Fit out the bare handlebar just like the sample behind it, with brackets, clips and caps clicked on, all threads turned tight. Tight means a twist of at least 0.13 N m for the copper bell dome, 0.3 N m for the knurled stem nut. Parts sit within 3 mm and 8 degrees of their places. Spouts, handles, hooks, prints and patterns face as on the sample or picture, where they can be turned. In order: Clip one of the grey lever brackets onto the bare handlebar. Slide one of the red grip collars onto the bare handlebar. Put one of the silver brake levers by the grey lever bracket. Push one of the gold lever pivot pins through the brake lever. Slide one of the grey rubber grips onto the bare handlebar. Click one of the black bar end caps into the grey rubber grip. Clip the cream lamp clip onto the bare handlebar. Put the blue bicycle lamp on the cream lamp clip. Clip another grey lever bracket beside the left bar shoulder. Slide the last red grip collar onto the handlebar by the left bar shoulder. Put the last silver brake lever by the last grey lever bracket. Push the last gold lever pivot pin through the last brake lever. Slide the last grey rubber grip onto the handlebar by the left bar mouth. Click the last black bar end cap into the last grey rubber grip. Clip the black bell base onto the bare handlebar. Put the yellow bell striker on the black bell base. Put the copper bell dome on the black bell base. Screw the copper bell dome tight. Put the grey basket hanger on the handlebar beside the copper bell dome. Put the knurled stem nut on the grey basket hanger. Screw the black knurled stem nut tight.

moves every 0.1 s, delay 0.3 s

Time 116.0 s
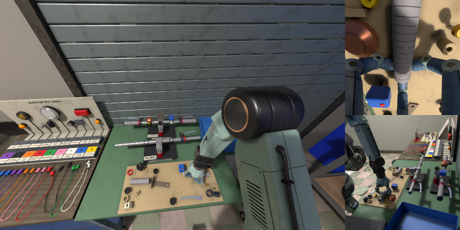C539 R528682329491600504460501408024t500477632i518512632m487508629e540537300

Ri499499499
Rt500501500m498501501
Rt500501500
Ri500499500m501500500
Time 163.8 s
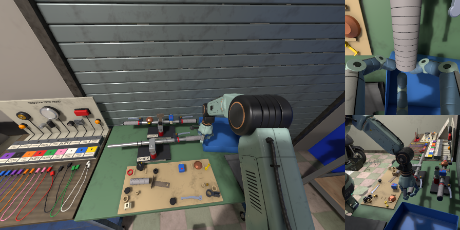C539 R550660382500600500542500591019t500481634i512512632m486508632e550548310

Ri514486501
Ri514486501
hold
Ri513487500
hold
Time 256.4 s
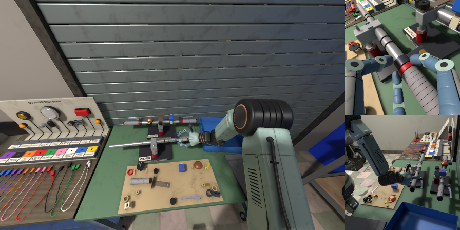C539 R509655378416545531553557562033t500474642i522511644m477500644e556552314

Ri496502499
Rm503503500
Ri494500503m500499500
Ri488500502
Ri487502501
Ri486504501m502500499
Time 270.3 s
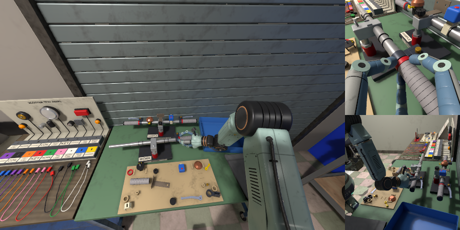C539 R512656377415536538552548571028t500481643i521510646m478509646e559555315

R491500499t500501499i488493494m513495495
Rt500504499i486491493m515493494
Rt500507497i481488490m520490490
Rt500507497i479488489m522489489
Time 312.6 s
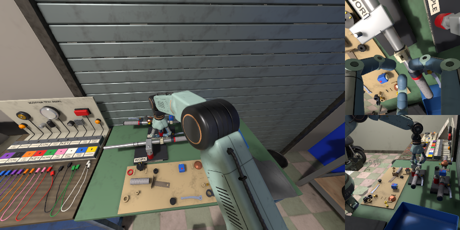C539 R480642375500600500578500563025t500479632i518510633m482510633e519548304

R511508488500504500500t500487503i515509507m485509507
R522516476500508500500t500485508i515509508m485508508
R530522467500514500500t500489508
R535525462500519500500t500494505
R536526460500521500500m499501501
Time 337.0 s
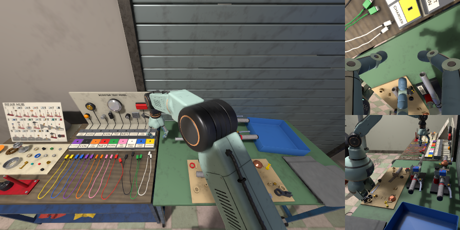C539 R476638374500600500583500556062t500461647i534519647m466520646e516548302

B499519503
B500516502
B500513502
B500510501
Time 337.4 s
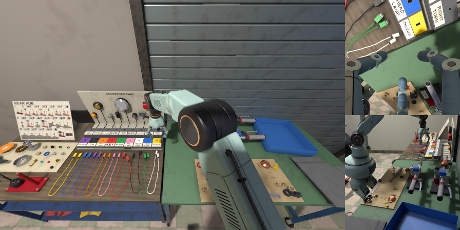C539 R476638374500600500583500556062t500461647i534519647m466520646e517548302

B500507501
hold
hold
hold
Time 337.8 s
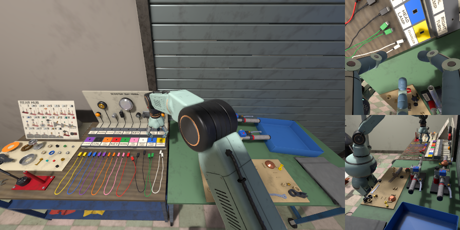C539 R476638374500600500583500556062t500461647i534519647m466520646e517548302

hold
hold
R517503494500498500500t500506500i495497500m504497500
R536506487500495500500t500512500i490494500m510494500
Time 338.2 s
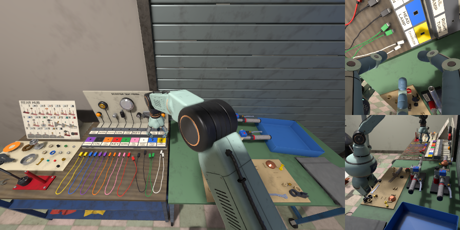C539 R475638374500600500583500556062t500461647i534519647m466520646e517548302

R550506482501493500500t500512500i490494500
R554507480501492500500t500505500i495498500m508495500
R555508479501491499500t500503500i496498500m504498500
R556509479501490499500i497499499m501499499
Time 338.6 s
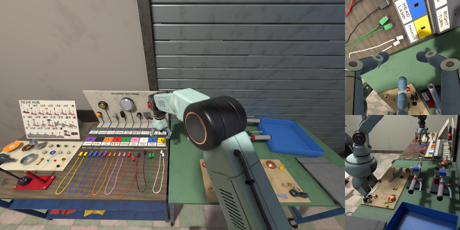C539 R483639371500600500581500558053t500466647i530517647m469518646e521543300

R557509479500488499500t500509497i490494496m508495497
R557509480500488499500t500504499i496497499m504498499
R556508480501487499500t500508497i491494496m510494497
R556508479501486499500t500496502i504503502m497502502
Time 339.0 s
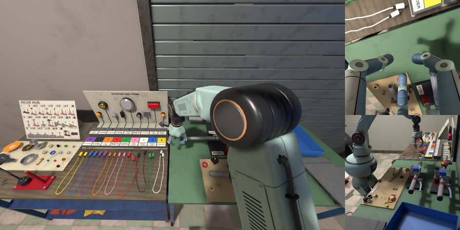C539 R507643363500600503572498569038t500473647i523514647m477514646e533532293

R557509479501486498500t500495502i505503502
R557509480501486498500
R556508480501485498500
R555508480501485498500
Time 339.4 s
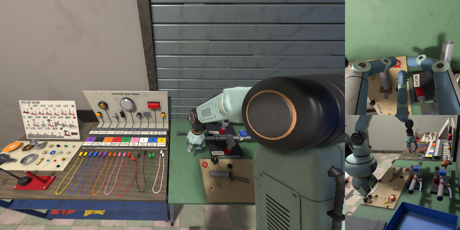C539 R532646354500600504557496582022t500480645i516509644m484509644e543526287

R555509480501485498500
R556509480501485498500
R556509480501485498500
R556508480501485497500
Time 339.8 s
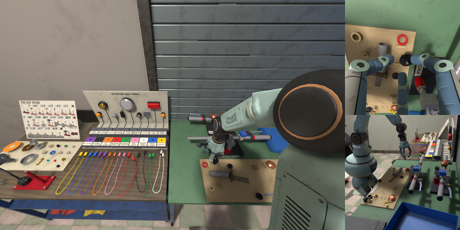C539 R557650345501600506538494592035t500474647i522513646m478513646e552523282

R556508480501485497500
R556509480501484498500
R557510480501485498500
R557509480501486497500
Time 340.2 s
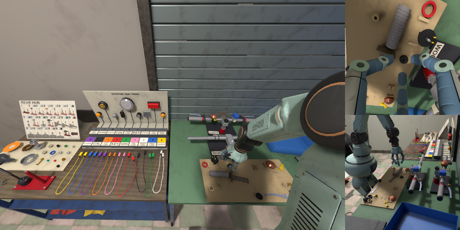C539 R581654336502600509516491598035t500474647i522513646m478513646e561523281

R556508481501486497500
R558509481501486497500
R557510481501487497500
R557510480501488497500
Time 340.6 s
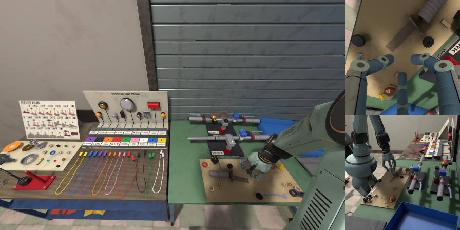C539 R606658327502599511494489599035t500474647i522513646m478513646e572525280

R556509480500489498500
R557509480500489498500
R556509481501490497500
R553510482501492497500
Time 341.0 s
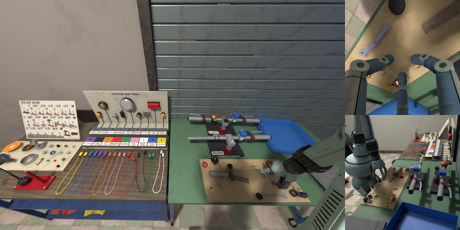C539 R631662318503599514475488596035t500474647i522513646m478513646e586530280

R541513485500495498500
R526515491500497499500
R512511496
R504504499
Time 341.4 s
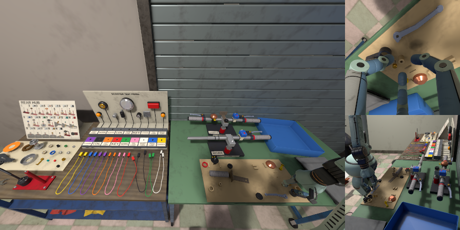C539 R655666310504599515460488591035t500474647i522513646m478513646e602538277

R500500500
hold
hold
hold
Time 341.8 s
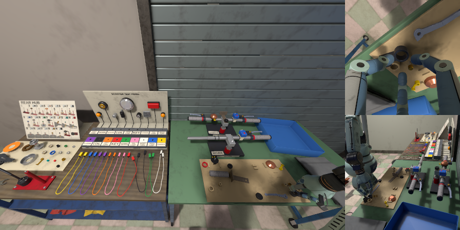C539 R662670307504599515458488590035t500474647i522513646m478513646e607542277

R500509500500498499500
R501518500500497499500
R501520500
R500515500
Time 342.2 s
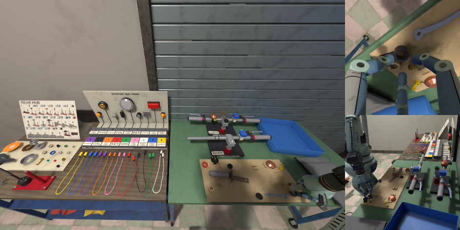C539 R662671307504599515457488590035t500474647i522513646m478513646e607542277

R500508500
hold
hold
Rt500505500i496498500m503497500
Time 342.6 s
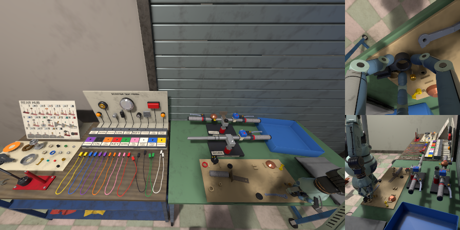C539 R663678307505599515455489589035t500474647i522513646m478513646e610546279

hold
Rt500506500m504497500
Rt500500499i501500500m504498500
Rt500505498i494496498m505497498
Rt500510495i488492494m511494494
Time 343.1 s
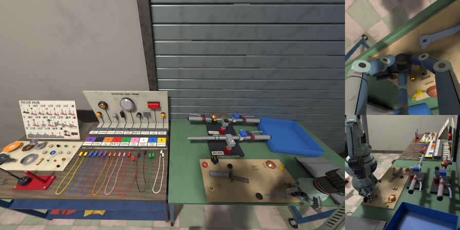C539 R663678307505599515455489589031t500477647i520512647m480512646e611547279

Rt500511496i487492494m510494494
R500496500m510494495
R500492500
R500486500
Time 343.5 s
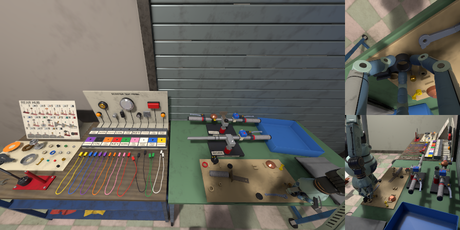C539 R663678307505599515455489589028t500478647i520512647m482511646e611547279

R500484500
R500490500t500510496i488493494
R500496500t500512495i486492493m512493494
Rt500513494i485491492m513492493
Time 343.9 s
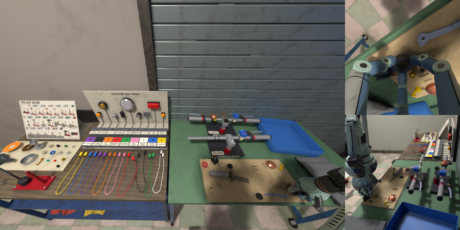C539 R663675307505599515455488589027t500479647i519511646m482511646e609545278

Ri484490492m514492493
R500497500
R500484500
R500468500
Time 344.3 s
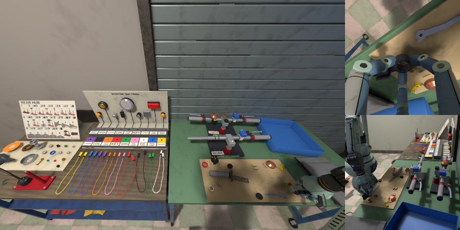C539 R663672307505599515455489589027t500479646i519512646m482511646e608543277

R499456500
R500449500
R500447500
R500448500
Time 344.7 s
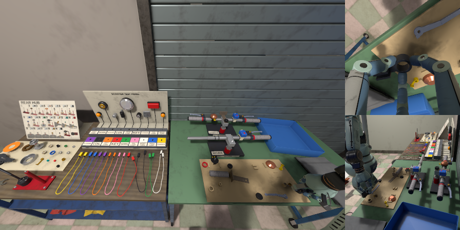C539 R663665307505599515455488589027t500479646i519512646m482511646e605539275

R501453500
R498463503499498501500
R486487516494490503500
R474507529490483505500
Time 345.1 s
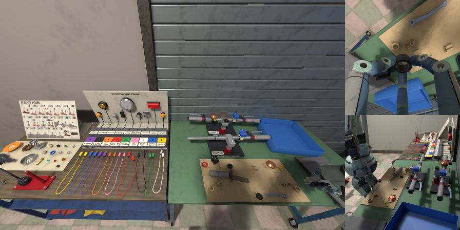C539 R662643307505599515455489589027t500479646i519512646m482511646e595529270

R468515535488479505500
R467515533487478504500
R467513529487479503500t500509497i490492495m510495496
R467512527487479502500
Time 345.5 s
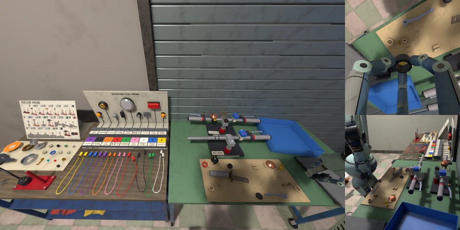C539 R656635313500600508444493583027t500479646i519512646m482511646e591528273

R467510526487479501500
R468509526487480501500t500510496i489493495
R469507525487481500500
R469507524487480498500
